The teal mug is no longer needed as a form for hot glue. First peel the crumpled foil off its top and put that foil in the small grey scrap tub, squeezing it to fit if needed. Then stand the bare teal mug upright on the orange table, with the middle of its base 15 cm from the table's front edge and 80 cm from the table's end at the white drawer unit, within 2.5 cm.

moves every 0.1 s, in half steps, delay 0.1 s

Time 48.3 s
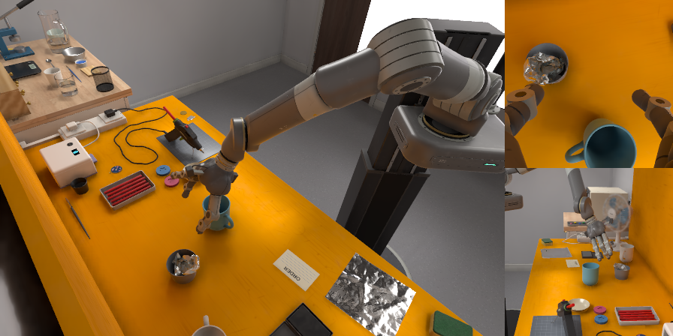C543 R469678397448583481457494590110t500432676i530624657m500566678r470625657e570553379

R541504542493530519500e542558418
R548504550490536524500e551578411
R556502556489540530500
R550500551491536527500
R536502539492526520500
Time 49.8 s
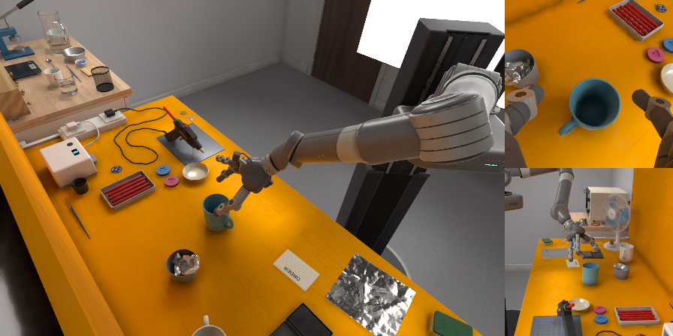C543 R485679411426567496493497600110t500432676i530625657m500566678r470625657e585569355

R473496448508474477500
R471496447509474478500
R472496445509474478500
R474496446507474479500
R473496448507474479500
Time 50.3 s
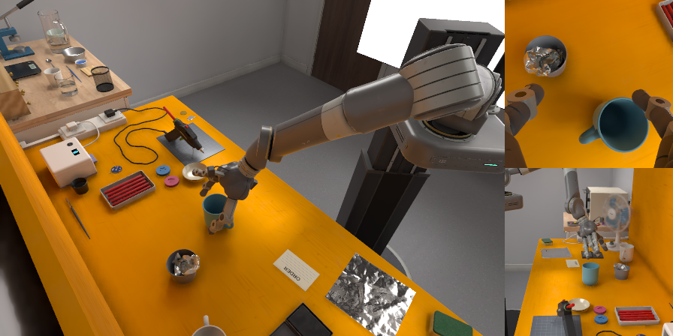C543 R478679395443581487467493594110t500432676i530625657m500566678r470625657e579556366

R471498447509474478500e479506518
R472500445509474478500e481530501
R477520452508476480500
R480542460507480483500
R486562475504486488500
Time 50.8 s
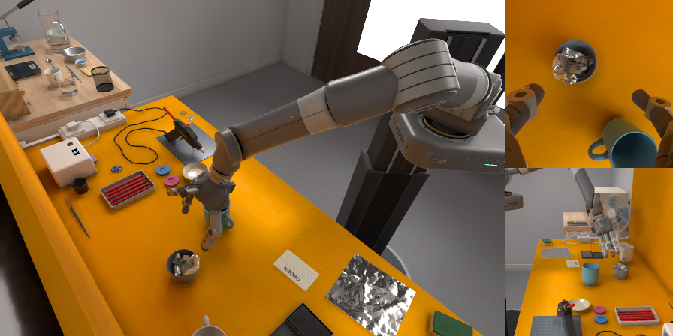C543 R471680381465592482445495583110t500432676i530625657m500566678r470625657e572560371

R495570488
R499572497
R499568502
R488544505
R476516508500500500500
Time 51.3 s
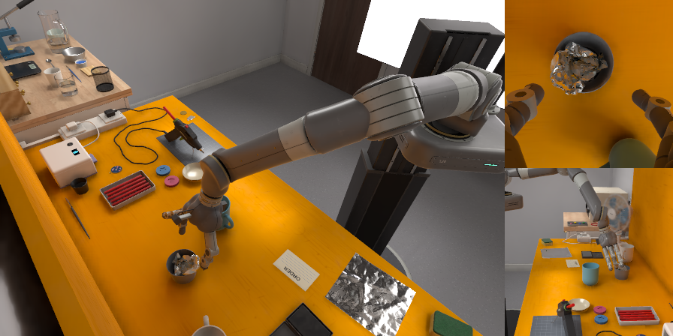C543 R469699377471594482439497579110t500432676i530625657m500566678r470625657e566575372

R469498508
R469496508
R469502511
R470508509
R476520508
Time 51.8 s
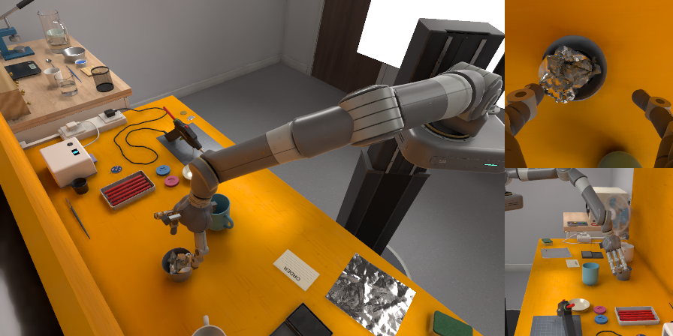C543 R461701380471594482439497579110t500432676i530625657m500566678r470625657e561581376

R484530505
R489534503
R489532503
R493520501
R498508499
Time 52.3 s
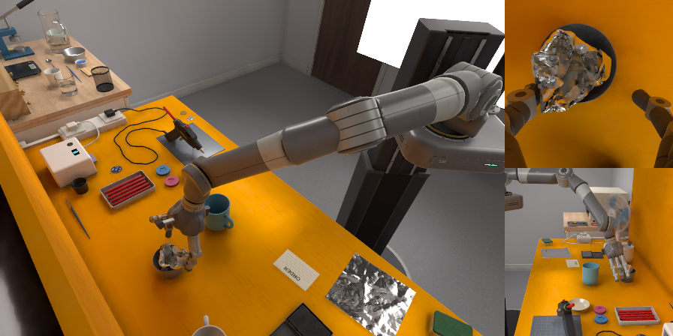C543 R456709381471594482439497579110t500432676i530625657m500566678r470625657e558590381

hold
hold
R513484500e510482485
R525470500
R520452497
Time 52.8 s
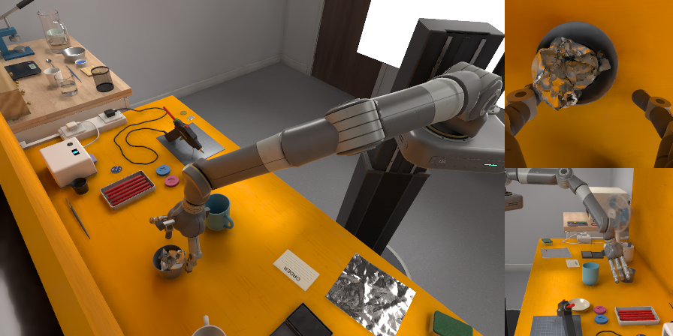C543 R457709381471594482439497579110t500432676i530625657m500566678r470625657e558590380

R507444499
R494454503498506495500
R487474507499512488500
R486490511498514486500
R484502510498516486500
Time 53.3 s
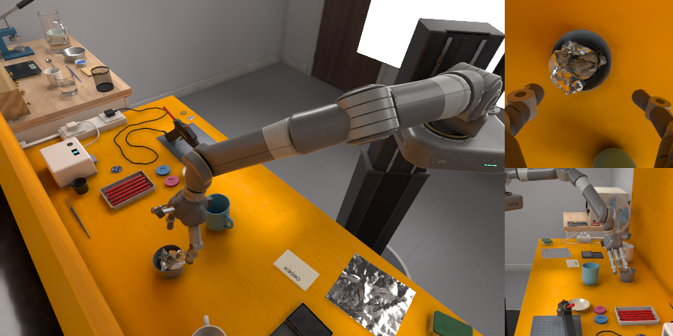C543 R458697382473595483443499582110t500432676i530625657m500566678r470625657e560582378

R483504511498516487500
R483506511498516487500
R483504511498518486500
R486508511498516487500
R489518508497510492500
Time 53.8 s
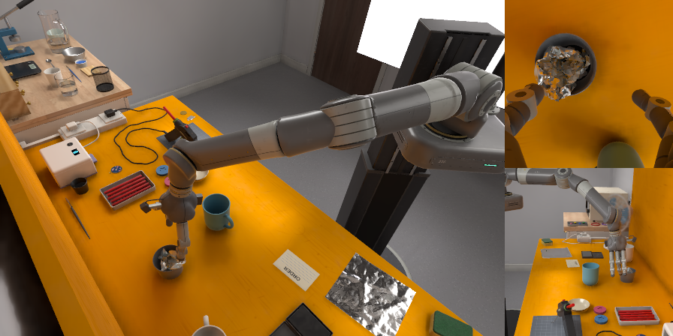C543 R453698385484597484458508590110t500432676i530625657m500566678r470625657e555592386

R493530505498506495500
R495532502
R495532502
R496530500
R494530503
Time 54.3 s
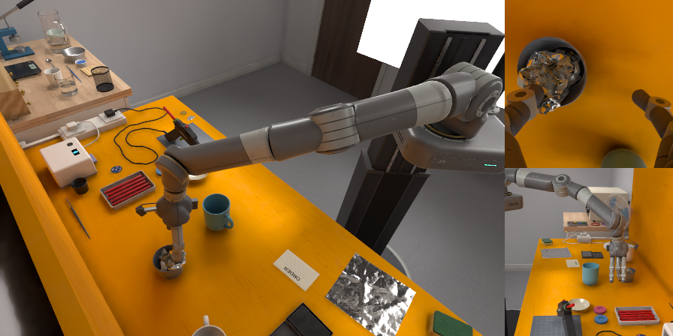C543 R451705386488598484463511592110t500432676i530625657m500566678r470625657e552602394

R490528502
R492528503
R496516500
hold
R500498500
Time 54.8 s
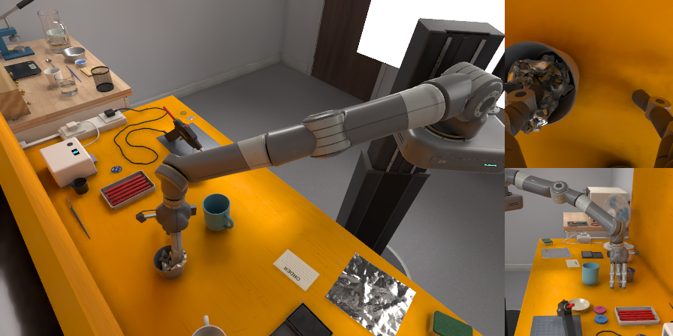C543 R450713386488598484463511592110t500432676i530625657m500566678r470625657e550610400

hold
hold
hold
R500474500
R502446501
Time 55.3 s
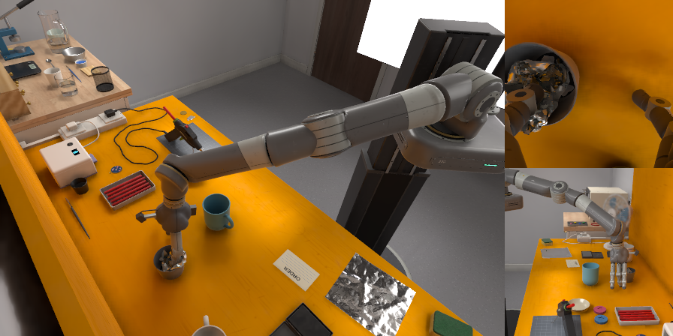C543 R450712386488598484463511592110t500432676i530625657m500566678r470625657e550610400

R504424502
R507420504
R513428509500504504500e519430451
R521444516500506509500
R525450517501508512500
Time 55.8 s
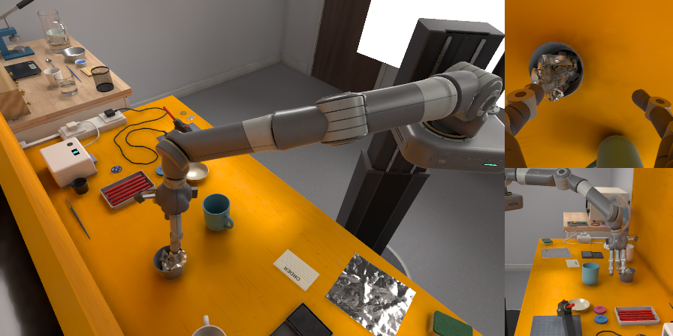C543 R452693388484597484465510593110t500432676i530625657m500566678r470625657e553592389

R529452522501510516500
R537454528501510521500
R543458529501512521500
R550466535499514524500
R551478540499516529500
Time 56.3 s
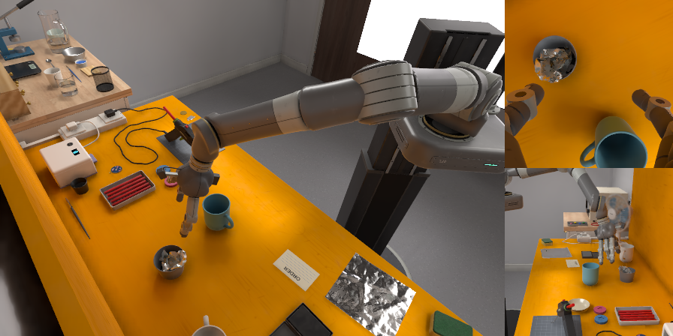C543 R461680395465592485473505596110t500432676i530625657m500566678r470625657e564569377

R552492538500516525500
R548502534501514521500
R543506529499514520500e529502466
R543508534500514522500e542540432
R547504536500514527500e551570416
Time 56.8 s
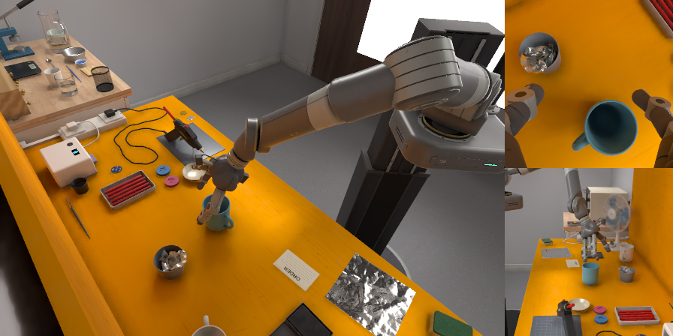C543 R474679405443582491486501599110t500432676i530625657m500566678r470625657e574557371

R547502536498516530500e554578418
R548502538498518530500
R542502536500514527500
R532502526500510522500
R518502514500506513500
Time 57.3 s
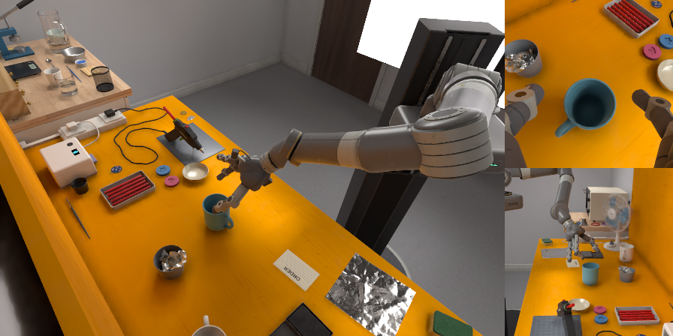C543 R486679415424565500500499600110t500432676i530625657m500566678r470625657e587576351

hold
R500502500499502502500
hold
hold
R496518498t500503500m500498500
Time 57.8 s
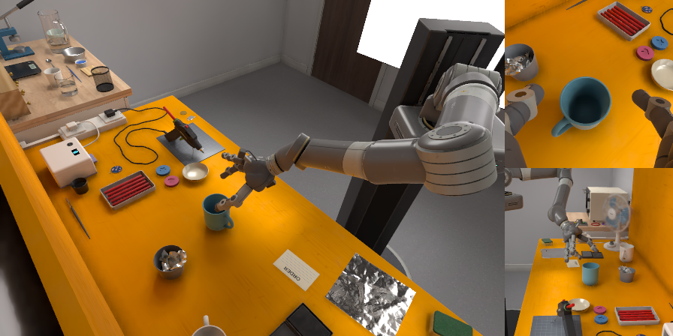C543 R488679416421561502502500600110t500432676i530625657m500566678r470625657e590582348

R492538498t500505500m500497500r500499501
R490554497t500509501i500498502m500490501r500496504
R490560497t500502500i500500499m500497500r500499500
R492562498t500506500i500498502m500489500r500497502
R492560498t500497500i500502498m500503500r500502498
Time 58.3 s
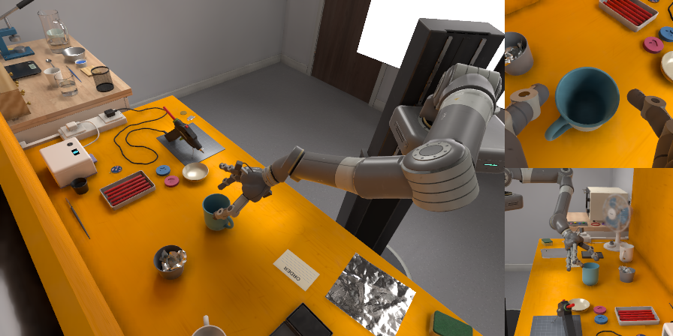C543 R486692416421562502502500600098t500438676i530622659m500559679r470622659e589592349

R493550496i500504496m500504500r500503498
R495538497i500503497
R497520501i500503497
Ri500504496
hold
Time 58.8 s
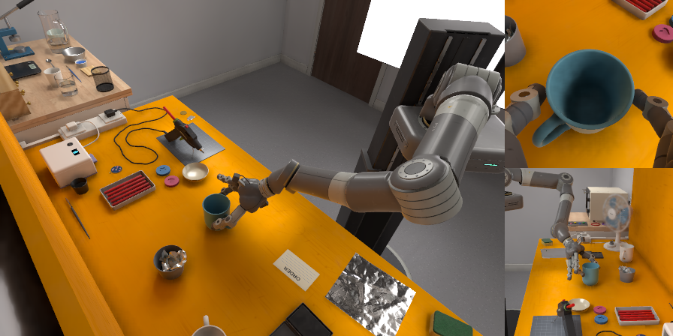C543 R484702415421561502502500600103t500435676i530622660m500562678r470625657e587602350

hold
Rt500505500i500503497m500497500
Rt500512500m500489500
hold
Rm500489500
Rt500505500m500500499
Rt500503500i500502498m500484499r500498502
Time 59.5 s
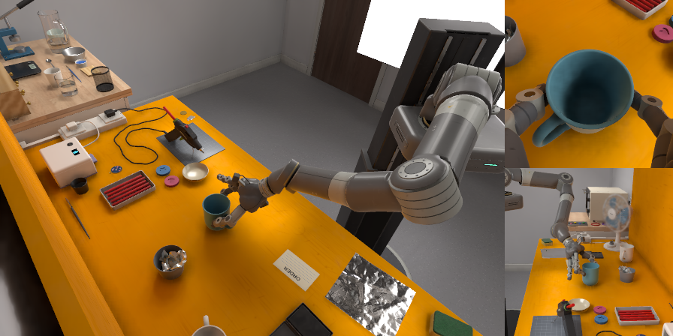C543 R484702415421561502502500600086t500445676i530621661m500554678r470625657e587602350

Rt500515498i500499501m500467494r500495505
Rt500525496i500495504m500453488r500491508
R501498498t500527496i500493505m500457489r500491507
R501488498t500533494i500492506m500453487r500492506
R500472500i500492506r500492506
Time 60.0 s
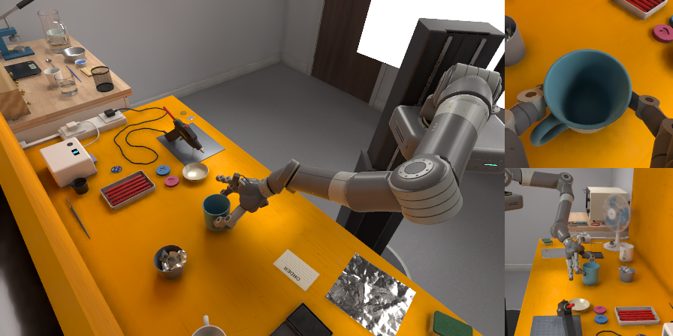C543 R484702415421562502502500600082t500444676i530614666m500550678r470616664e587602350

R506456505i500492505r500492505e498462499
R520450510t500532495i500495503r500492505
R547462527500502500500
R571482541t500531495i500496502r500493504
R583494548500504500500i500495503r500493504
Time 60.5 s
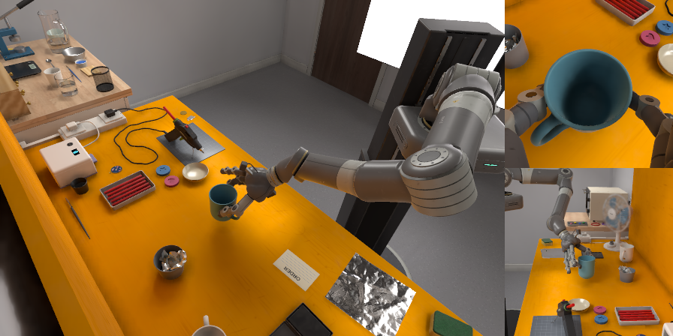C543 R492692420421562503503500600082t500445676i530606671m500550678r470606671e589594348

R584498551
R584500551500504500500i500495502r500496502
R582502550500504500500
R576508544500504500500
R566514539i500496502r500498501
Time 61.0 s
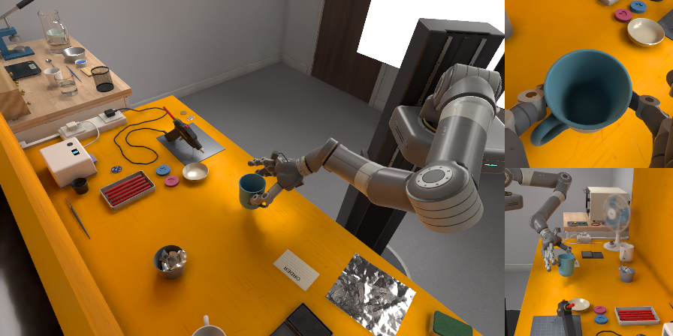C543 R515692433422562505507500600082t500445676i530599675m500550678r470598675e594602346

R547522527
R529526517
R513516509
R505504503
hold
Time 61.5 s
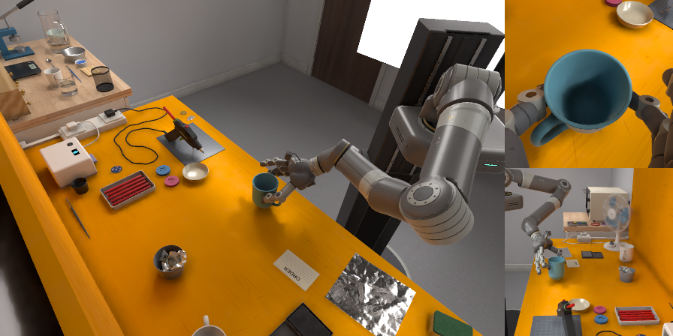C543 R524697439421562506507500600082t500445676i530595676m500550678r470597676e596613347

hold
R502510501e459462515
R501518503e420434537
R498520504e416436549
R499516502e429448549
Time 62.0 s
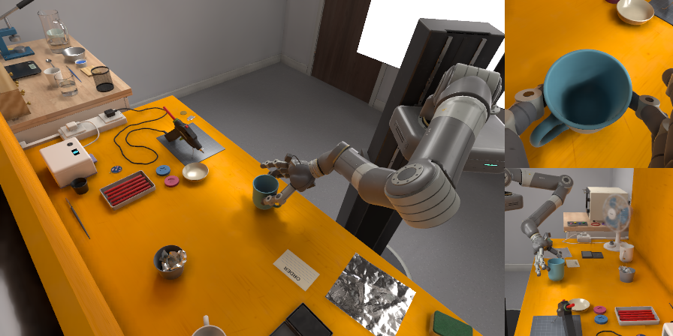C543 R524700439421562506507500600082t500445676i530595676m500550678r470597676e587606350

R502508501e457464530
hold
hold
hold
R500500500t500524497m500464493
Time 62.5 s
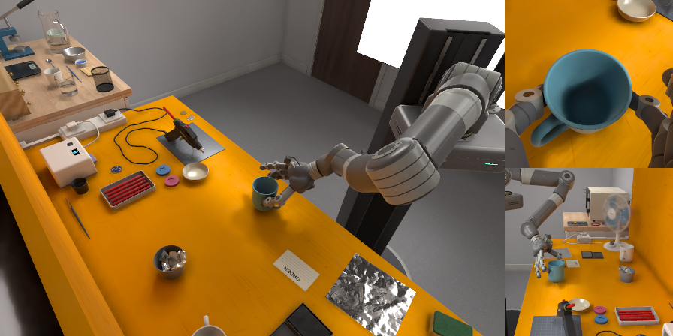C543 R524702439422562506507500600082t500445676i530595676m500550678r470597676e577598357

Rt500508500m500487499
R500498500t500499500m500501500
Rt500498500m500502500
Rt500497500m500503500
Rt500496501m500503500
Rt500482501i500514492m500520500r500513492
Rt500480500i500522487m500520500r500517490
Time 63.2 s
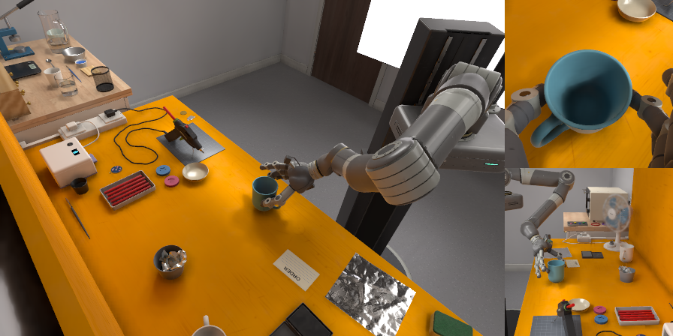C543 R524702439422562506507500600089t500441676i530595676m500554678r470597676e577598357

Ri500523486r500516490
Rt500493499i500516489r500516489
Rt500500499i500510492r500512490
Rr500509492
R500498500r500504496
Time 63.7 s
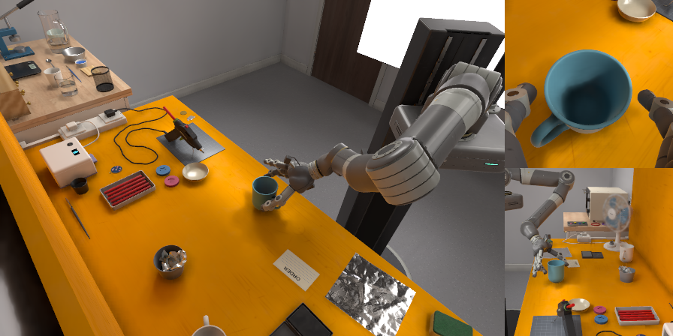C543 R524702439422562506507500600127t500423677i530621661m500573678r470621661e577598357

R501492498i500502498r500505496
R503484499r500505496
R504468500r500505496
R507450499i500502498
R507434499i500503497
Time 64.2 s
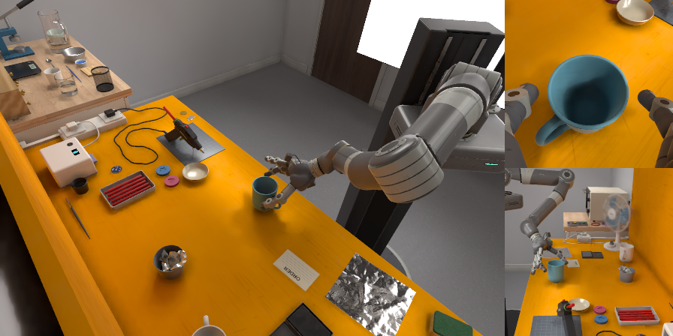C543 R525698439422562506507500600125t500425676i530622659m500573678r470624658e578595356

R507428499
R503438499
R498456499e505452503
R499478502i500504496e500474504
R499492502
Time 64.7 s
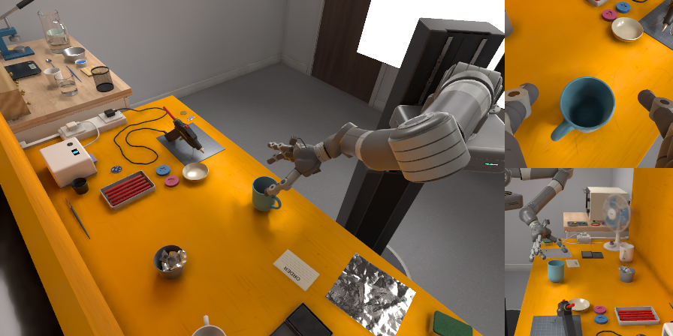C543 R526681439422562506507500600125t500425676i530622659m500573678r470625657e581580355

hold
R500500500
R499500502
R488488501
R479472501
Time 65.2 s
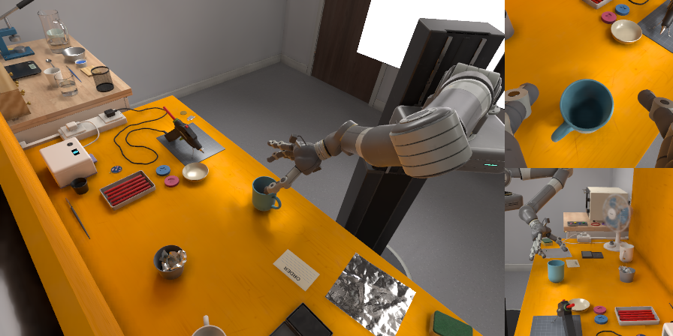C543 R526680439422562506507500600125t500425676i530622659m500573678r470625657e581579355

R472456501
R470448502
R474452502
R481462501
R491480500
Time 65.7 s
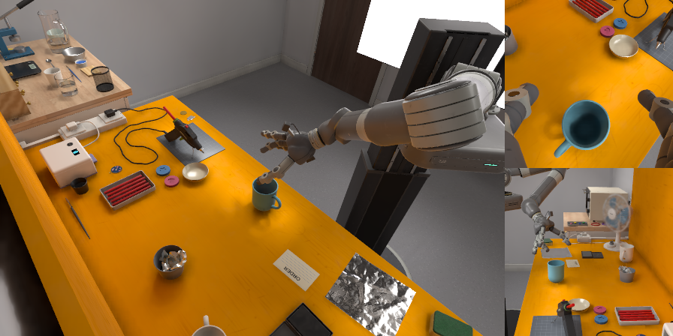C543 R519669439422562506507500600125t500425676i530622659m500573678r470625657e583566358

hold
hold
R500500500
hold
hold
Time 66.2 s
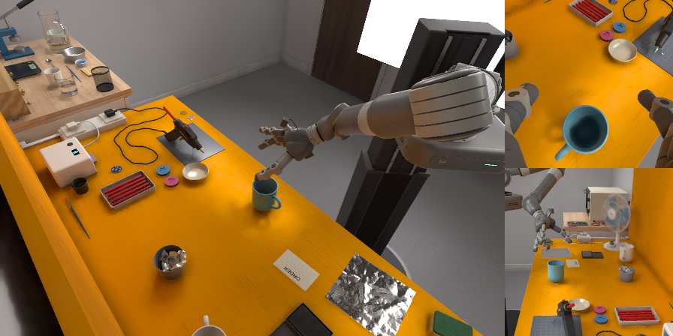C543 R518667439422562506507500600125t500425676i530622659m500573678r470625657e583563358

hold
hold
hold
hold
hold
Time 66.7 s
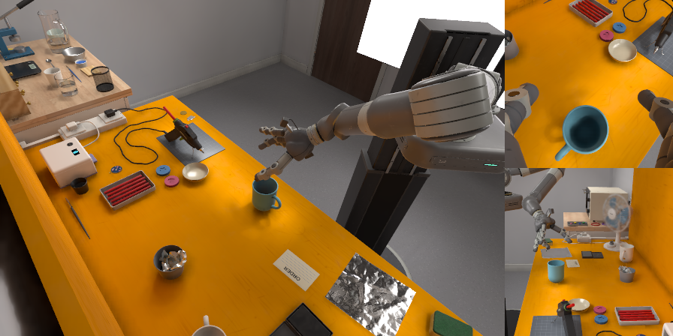C543 R518667439422562506507500600125t500425676i530622659m500573678r470625657e583563358

done
